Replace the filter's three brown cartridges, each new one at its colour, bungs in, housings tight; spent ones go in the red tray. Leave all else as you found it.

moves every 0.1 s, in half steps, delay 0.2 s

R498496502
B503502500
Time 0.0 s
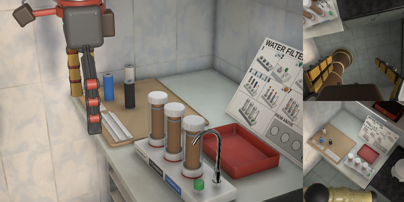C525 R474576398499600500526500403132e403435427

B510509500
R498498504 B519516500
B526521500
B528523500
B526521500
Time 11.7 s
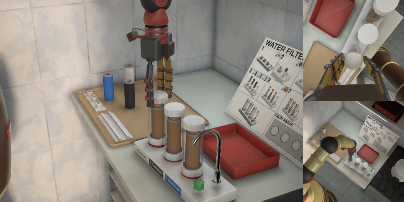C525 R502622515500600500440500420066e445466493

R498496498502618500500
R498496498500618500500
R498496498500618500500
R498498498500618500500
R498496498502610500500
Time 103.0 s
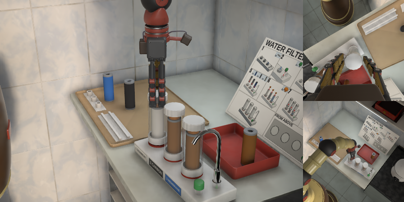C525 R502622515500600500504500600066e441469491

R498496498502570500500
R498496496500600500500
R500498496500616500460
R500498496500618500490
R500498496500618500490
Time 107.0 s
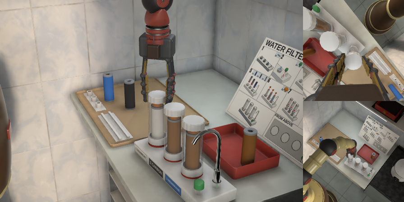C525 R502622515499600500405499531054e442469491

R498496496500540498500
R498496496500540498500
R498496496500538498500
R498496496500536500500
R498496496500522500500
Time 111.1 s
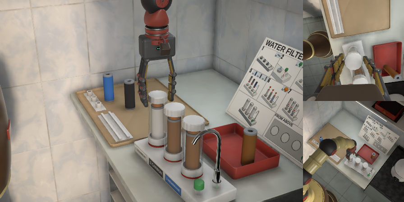C525 R502622515500600500596500526066e442469492

R498498496500612500460
R498498498500614500490
R498498498500614500490
R498498496502614500490
R498498496502614500500
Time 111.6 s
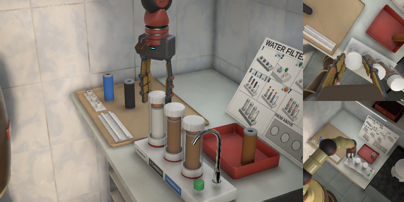C525 R502622515500600499583500444054e442469492

R498498496500614500500
R498498496500614500500
R498498496500614500500
R498498496500614500500
R498498496500606500500
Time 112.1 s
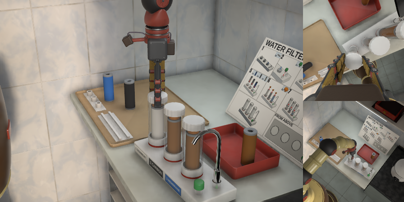C525 R502622515499600499491499400054e442469492

R498498496500570500500
R498498496500532500500
R498498496500512498500
R498498496500508498500
R498498496500508500500
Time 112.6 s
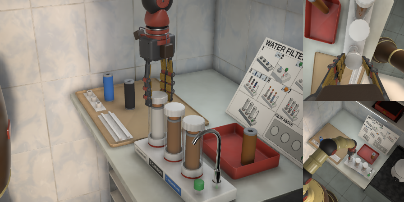C525 R502622515499600500425499434054e442469492

R498498496500510500500
R498498496500508498500
R498498496500508498500
R498498496500508500500
R498498496500508500500
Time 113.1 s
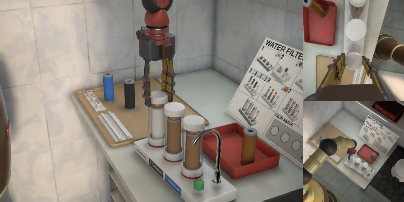C525 R502622515499600500419499441054e442469492

R498498496500508500500
R498498496500510500500
R498498496500516500500
R498498496500524500500
R498498496500526500500
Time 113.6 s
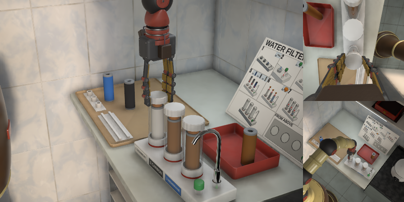C525 R502622515499600500414499448054e443469492

R498498496500526500500
R498498496500528500500
R498498496500528500500
R496498496500526500500
R496498496500526500500
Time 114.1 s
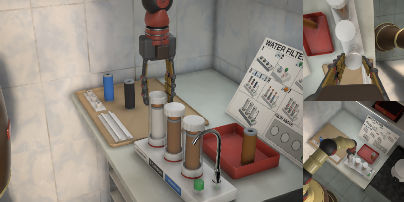C525 R502623515499600500404499471054e443469492

R496498496500528500500
R496498496500528500500
R496498496500528500500
R496498496500526500500
R496498496500526500500
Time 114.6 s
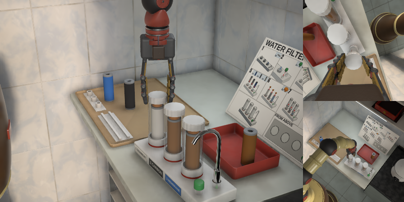C525 R502623515499600500400499497054e442469492

R496498496500528500500
R496498496500528500500
R496498496500528500500
R496498496500526500500
R496498496500526500500
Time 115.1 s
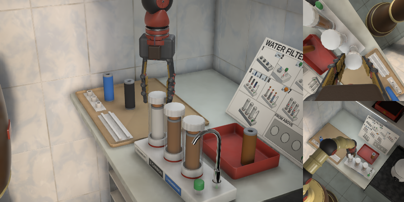C525 R502623515499600500403499523054e442469492

R496498496500528500500
R496498496500528500500
R496498498500526500500
R496498498500526500500
R496498498500528500500
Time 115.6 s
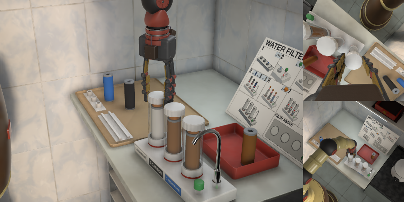C525 R502623515500600500412500547054e442469491

R496498498500528500500
R496498498500528500500
R496498498500526500500
R496498498500516500500
hold
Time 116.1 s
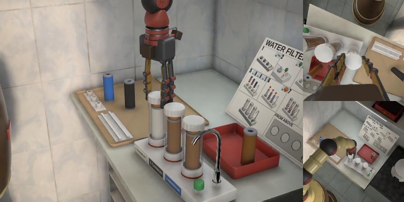C525 R502623515500600500427500568054e442469492

R498496498500498500500
R498496498500498500500
hold
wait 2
R498496498500510500500
R498496498500518500500
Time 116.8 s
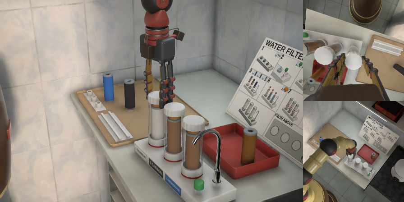C525 R502623515500600500431500573054e442469492

R498496498500516500500
hold
hold
R498496498500504500515
R498496498500504500514
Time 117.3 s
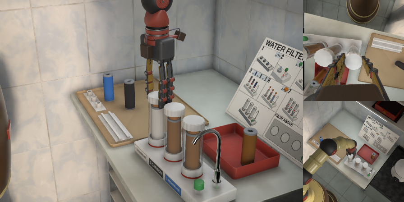C525 R502623515500600500437500578054e442469492

hold
hold
hold
hold
R498494496
R498478496
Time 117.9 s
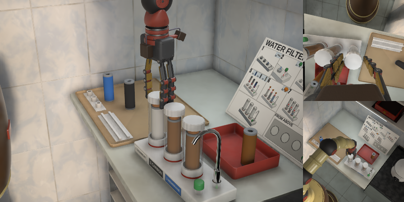C525 R502623516500600500438500579068e442469492

R498460496500502500500
R503446490
R509442479500502500500
R521452459500504500500
R532466442500504500500
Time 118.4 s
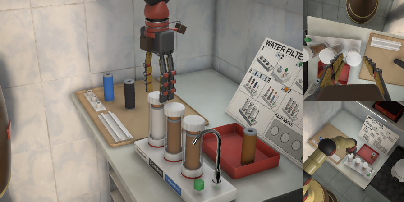C525 R502616515500600500439500579068e440465490

R539482430
R539490430500502500500
R528502446500504500500
R516510465
R505508484
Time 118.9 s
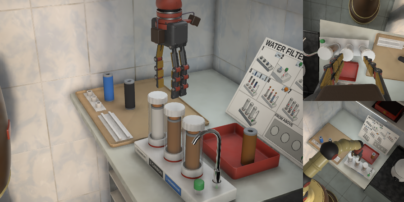C525 R511608500500600501441499581068e441462481

hold
R498496500
hold
R498500498
R498512498
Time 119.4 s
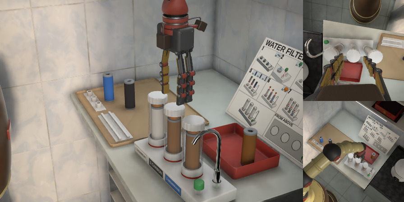C525 R513610496500600500442500582068e443463479

R496528498
R496540498
R498544498
R498538498
R498526498
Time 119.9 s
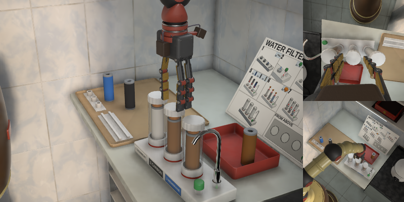C525 R513616496500600500442500582068e445467480

R496510498
hold
R498496498
hold
hold
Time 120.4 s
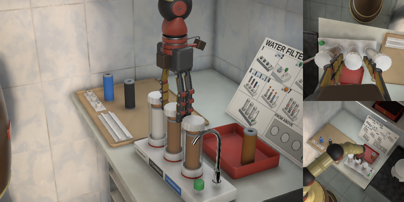C525 R513623496500600500442500582068e448471481

hold
R500496498
hold
R500496498
hold
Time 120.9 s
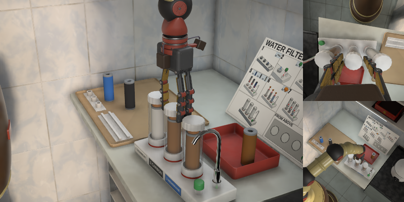C525 R513623496500600500442500582068e448471481

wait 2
R498496500500496500460
R496496500500490500460
R496496498500480500460
R496496498500464500500
R498496498500430500460
R498496498500398500460
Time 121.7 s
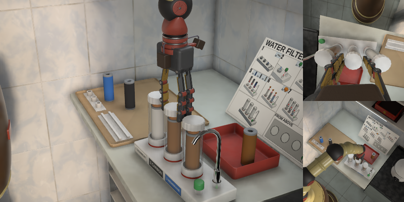C525 R513623496500600500436500577062e448471481

R498496498500384500490
R498496498500382500490
R498496498500382498490
R498498498500380498500
R498498498500380498500
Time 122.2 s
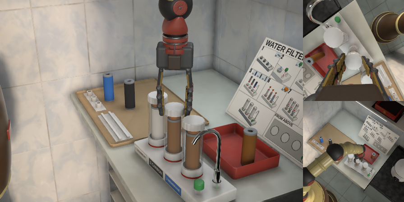C525 R513622496500600500400500498054e448471481

R498498498500382498500
R498498498500382498500
R498498498500380500500
R498496498500380500500
R498496498500382500500
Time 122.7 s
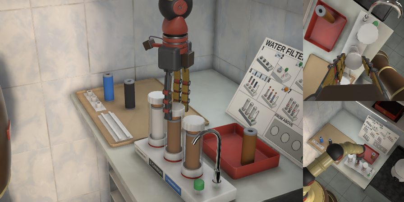C525 R513622496500600500457500410054e448471481

R498496498500382500500
R498496498500382500500
R498496498500382500500
R498496498500380500500
R498496498500380500500
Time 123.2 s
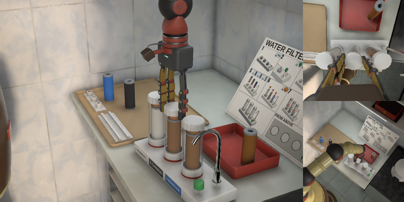C525 R513622496500600500562500422054e448471481

R500496498500382500500
R500496498500382498500
R500498498500382498500
R500498498500380498500
R500498498500380498500
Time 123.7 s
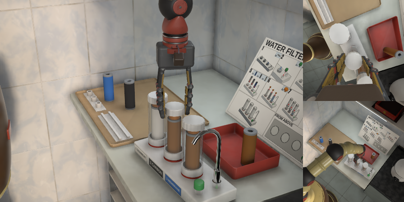C525 R513622496500600500598500521054e448471481

R500498498500382498500
R500498498500390498500
R500498498500430498500
hold
R500498498500496498500
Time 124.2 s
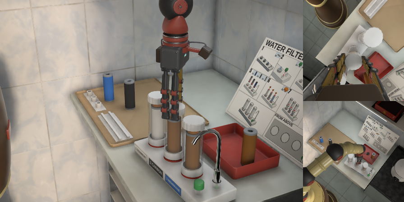C525 R513622496499600500526500596054e448471481

hold
hold
R498496498500500500500
hold
hold
hold
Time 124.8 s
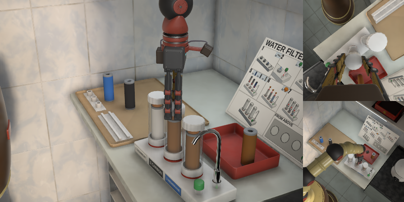C525 R513622496499600500514500599054e448471481

R498498498500504498514
R500498498500510498512
R500498498500526498500
R500498498500544500500
R498498498500576500500
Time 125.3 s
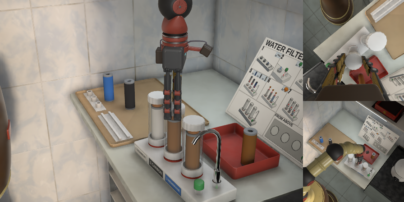C525 R513622496500600500520500598055e448471481

R498496498500604500500
R496496498502616500500
R498496498502618500500
R498496496500618500500
R498496498500618500500
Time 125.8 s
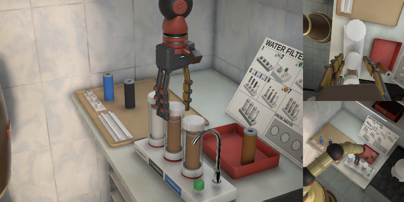C525 R513622496500600500587500550066e448471481

R498498498500618500500
R498498498500618500500
R498496498500618500500
R498496498500618500500
R498496498500618500500
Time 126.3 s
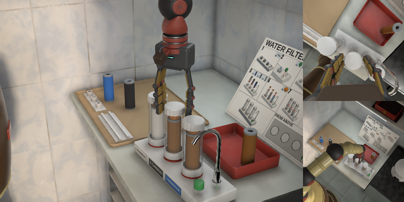C525 R513622496500600500583500445066e448471481

R498496498502618500500
R498496498502616500500
R498498496500616500500
R498498498500618500500
R498496500502618500500
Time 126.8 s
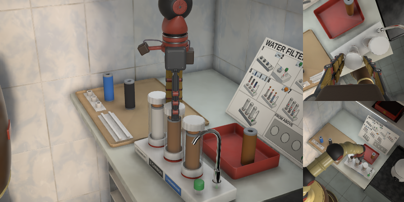C525 R513622496500600500489500401066e448470481

R496496498502618500500
R496496498500618500500
R498496498500618500500
R498496500500618500500
R498498498502618500500
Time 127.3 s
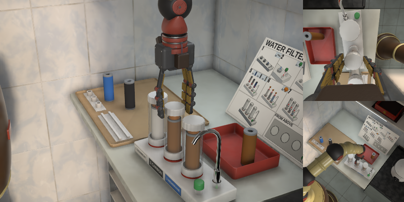C525 R513622496500600500406500466066e448470481

R498498498502618500500
R498496498500618500500
R498496500500610500500
R498496500500568500500
R498496498500524500500
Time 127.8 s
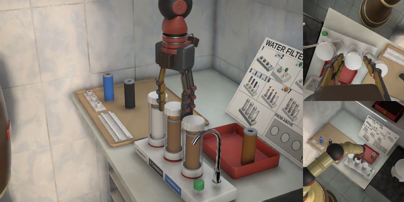C525 R513622496500600500427500568066e448470481

hold
hold
R498498498500496500460
R498498498500490500460
R498496498500478500460
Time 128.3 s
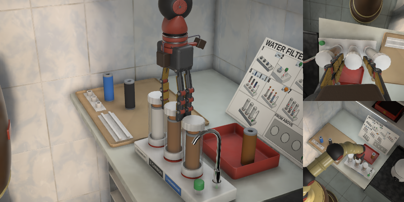C525 R513622496500600500442500582066e448470481

R498496498500462498500
R498496498500430498500
R498496498500400500460
R498496496500384500460
R498496498500382500490
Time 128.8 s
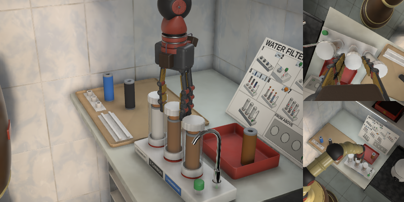C525 R513622496500600500414500551055e448470481

R498496498500382500490
R498496496500380500490
R498496496500380500500
R498496496498382500500
R498496496498382500500
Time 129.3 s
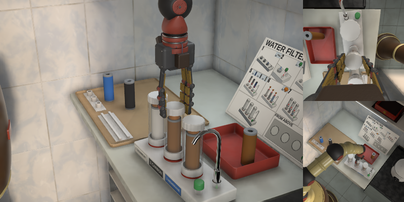C525 R513622496500600500416500445054e448470481

R498496498500382500500
R498496496500380500500
R498496496500380500500
R498496496498382500500
R498496496500382498500
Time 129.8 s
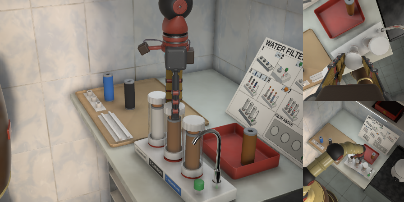C525 R513622496500600500512500401054e448470480

R498496496500382498500
R498496496498380498500
R498496498498380498500
R498496498498382498500
R498496498498382498500
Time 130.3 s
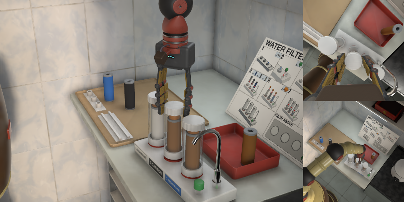C525 R513622496500600501594501467054e448470480

R498496498498380498500
R498496498500380498500
R498496498500382498500
R498496498500382498500
R498496496500390498500
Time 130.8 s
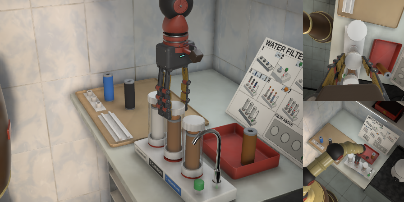C525 R513621496499600500571501570054e448470481

R498496498500430498500
hold
hold
hold
R500496498502502500514
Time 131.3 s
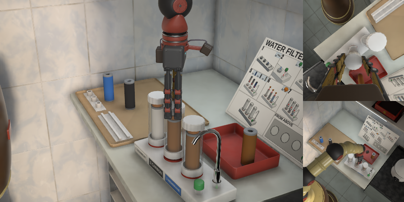C525 R513621496500600499515501599054e448470481

R500496498502508500512
R500496498500524498500
R500496498500544498500
R498498498502576500500
R496498496502604500500
R498496496500616500500
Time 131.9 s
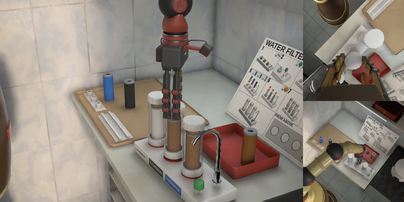C525 R513621496500600499533501595062e448470481

R498496498500618500500
R498498498500618500500
R498498498500618500500
R498496498500618500500
R498496498500618500500
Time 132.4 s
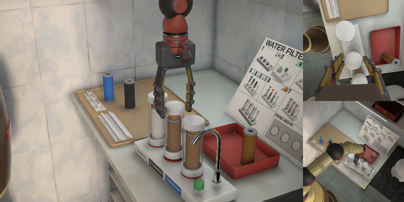C525 R513621496500600500598500519066e448470481

R498496498500618500500
R498496498502618500500
R498496498502618500500
R496498496500618500500
R496498496500616500500
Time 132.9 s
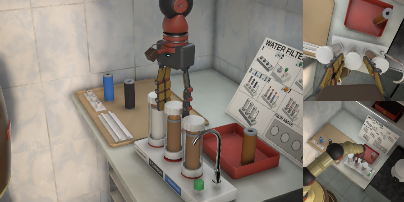C525 R513621496500600500561500421066e448470481

R496498498500616500500
R498496498500618500500
R498496500500618500500
R498496500502618500500
R498496498502618500500
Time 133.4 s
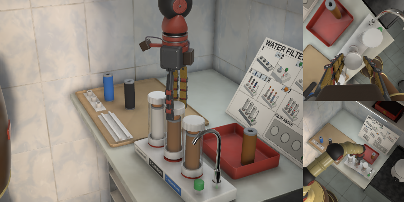C525 R513621496500600500457500410066e448470481

R498496498500618500500
R498496498500618500500
R498498500500618500500
R498498498500618500500
R498496498500618500500
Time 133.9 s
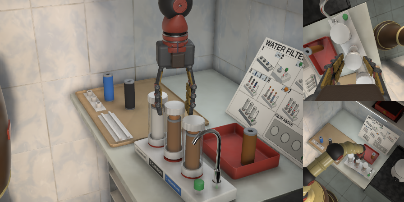C525 R513621496500600500400500498066e448470481

R498496498502610498500
R498496498502568498500
R496498498500524500500
hold
hold
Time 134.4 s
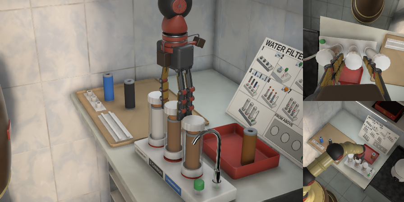C525 R513621496500600500441500581066e448470480

R500496500500496500460
R500496500500490500460
R498496498500478500460
R498496498500462500500
R498496498500430500460
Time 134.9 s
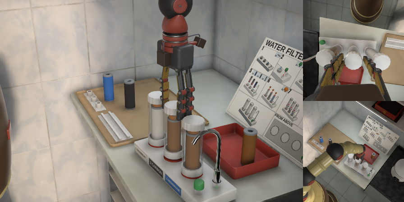C525 R513621496500600500440500580066e448470481

R498496498500400500460
R498496498500384500490
R498496496500382500490
R498496496500382500490
R498496496500380500500
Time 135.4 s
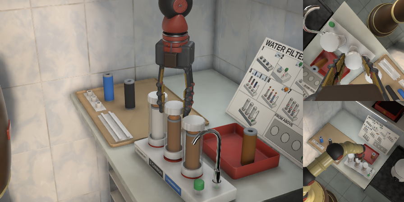C525 R513621496500600500402500520055e448470481

R498496496500380500500
R498496496500382500500
R498496496500382500500
R500496496500382500500
R500496496500382500500
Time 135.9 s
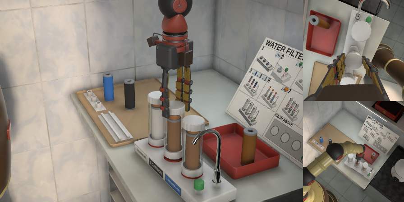C525 R513621496500600500439500421054e448470481

R500496496500380500500
R500496498500380500500
R500496498500382500500
R500496498500382500500
R500496498500380500500
